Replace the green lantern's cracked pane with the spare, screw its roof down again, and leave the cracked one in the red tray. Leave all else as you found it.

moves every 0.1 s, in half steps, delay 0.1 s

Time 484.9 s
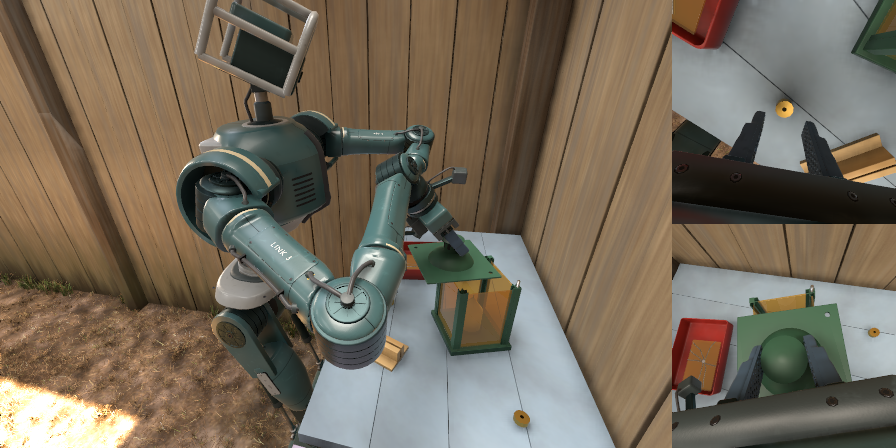C526 R554588396561578510516500401045e495567322 L523637426500600500521500402043e552556490

hold
hold
R526500504
R553498508
R568498511
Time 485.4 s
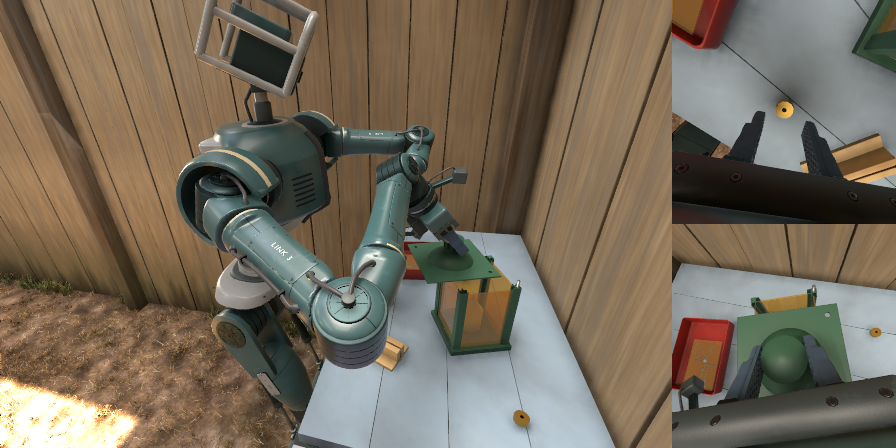C526 R554588396561578510517500401045e496567323 L523637426500600500521500402043e552556490

R566500511
R551506508
R534514506
R515524503
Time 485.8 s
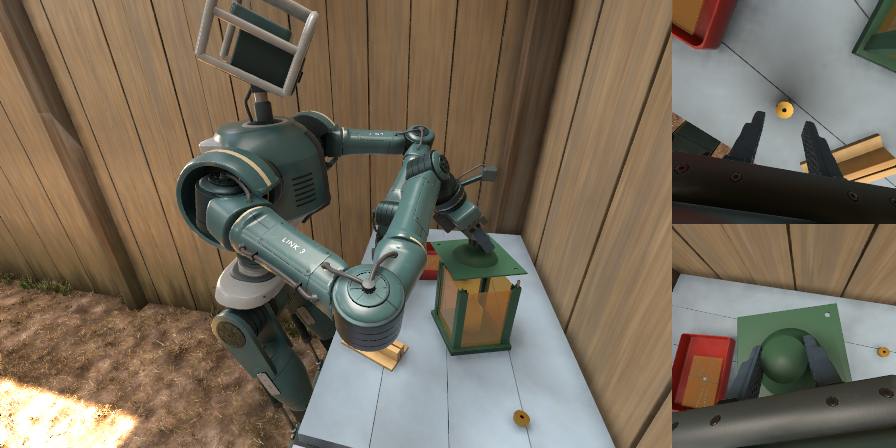C526 R569589399561579510517500401045e502567328 L523637426500600500521500402043e552556490

R504528501
R500524500
R500518498
R498516499
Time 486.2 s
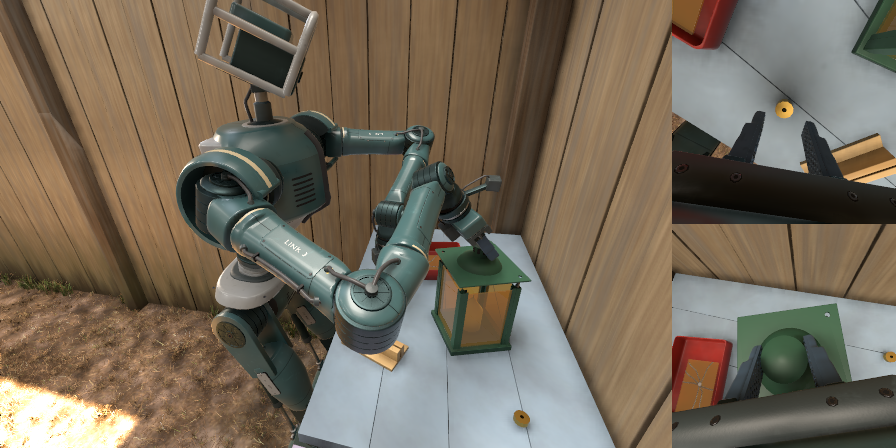C526 R571594399561578510517500401045e501570329 L523637426500600500521500402043e552556490

R498516500
R500516500
R500516500
R498510500
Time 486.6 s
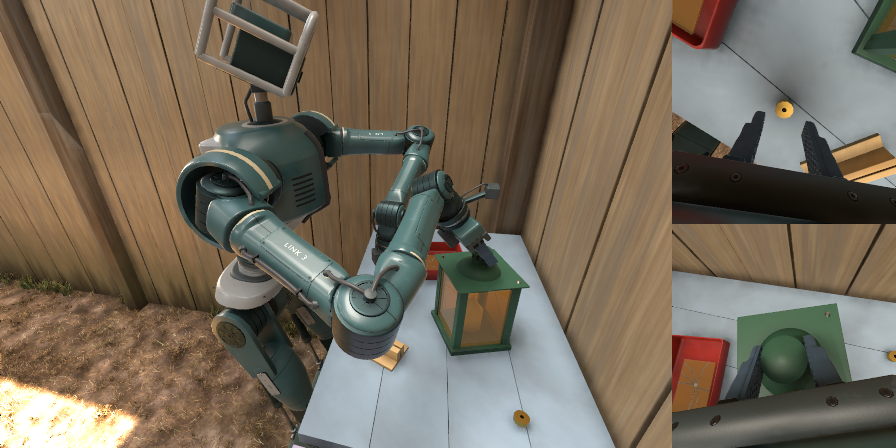C526 R571598399561578510517500401045e501572329 L523637426500600500521500402043e552556490

hold
hold
R500500500
R500502500500502500519
hold
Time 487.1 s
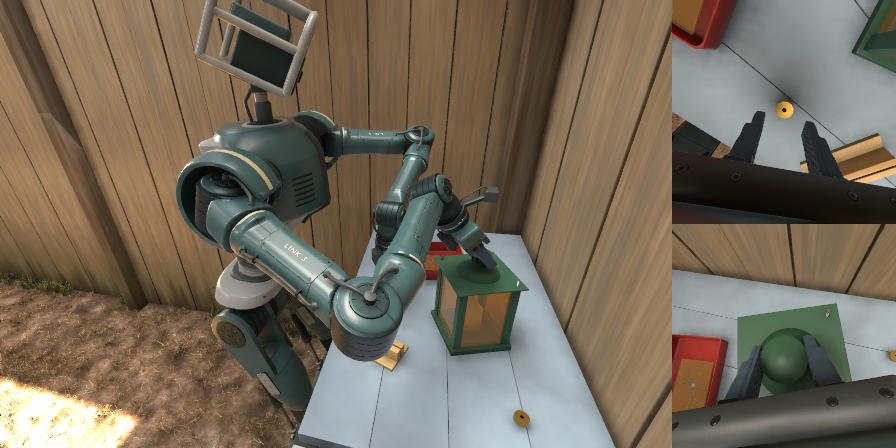C526 R571599399561578510517500401045e500572329 L523637426500600500521500402043e552556490

R500502500500500500500
R500500500
R498496499
R483476498
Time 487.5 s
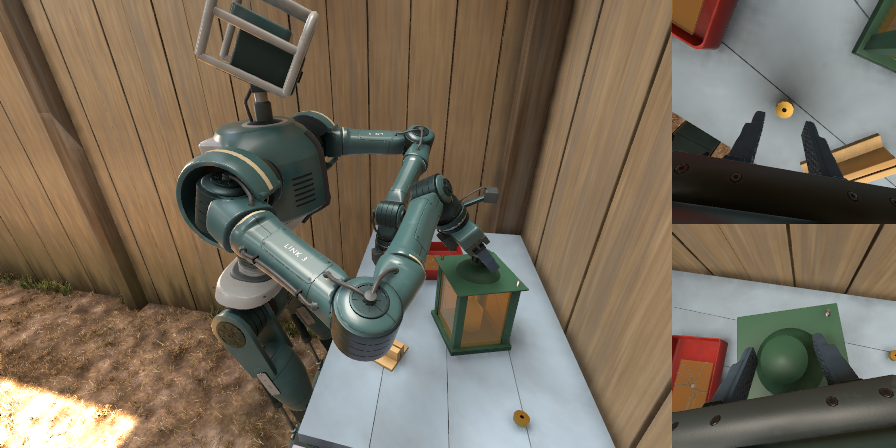C526 R571600399561578510516500401064e500573329 L523637426500600500521500402043e552556490

R467456491498498500500
R461444472491488504500
R466446451481478508480
R485470429473466515500
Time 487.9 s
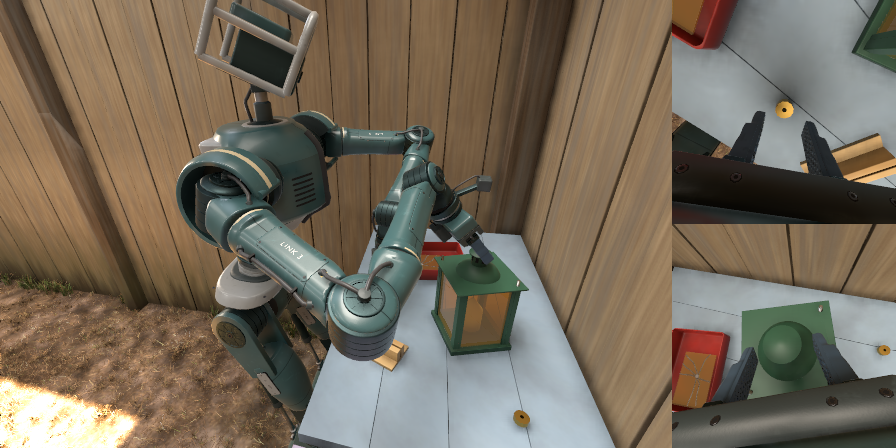C526 R566592396560579510520497402064e499568326 L523637426500600500521500402043e552556490

R506498421467454518500
R514524421467448518500
R514540427470448520500
R513554431472448519500
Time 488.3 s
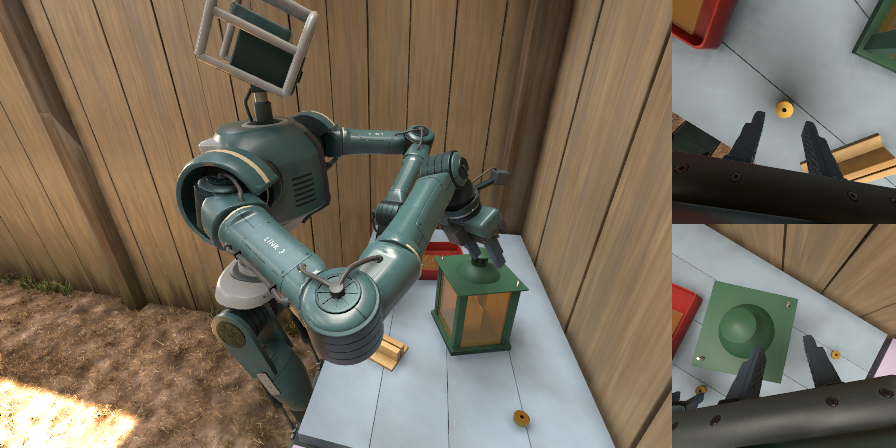C526 R565590381547588508550481415044e493561319 L523637426500600500521500402043e552556490

R511564434472446519500
R511568436474444521500
R511566436478442520500
R510566438482442521500
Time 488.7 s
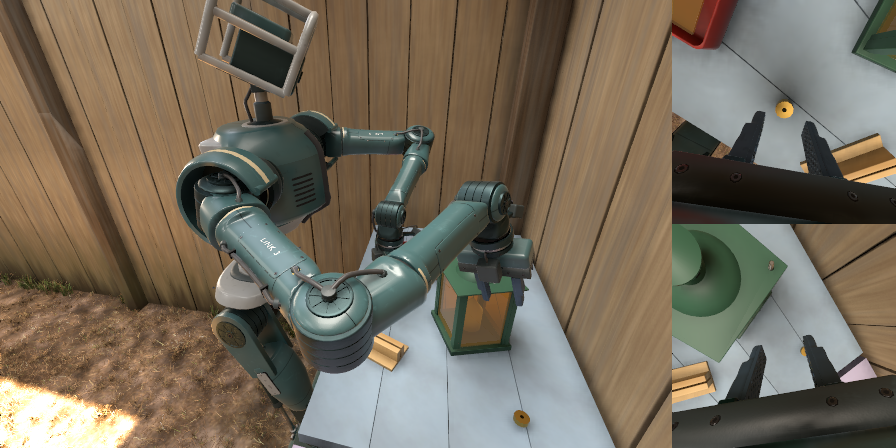C526 R568603366531595505581477446044e491562317 L523637426500600500521500402043e552556490

R510568436482442521500
R510568436484440520500
R510568438489442521500
R509574444492448520500
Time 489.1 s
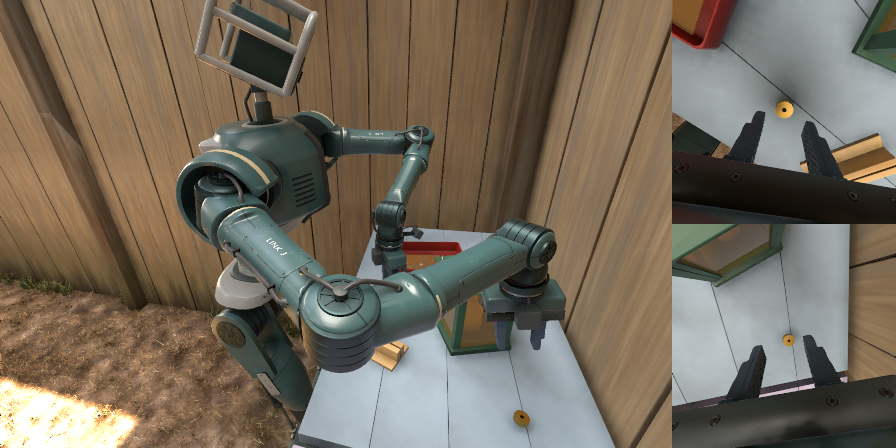C526 R570616354515599503597485482044e493564319 L523637426500600500521500402043e552556490

R507580451493454516500
R505572470496470509500
R503556487
R500530498498498500500
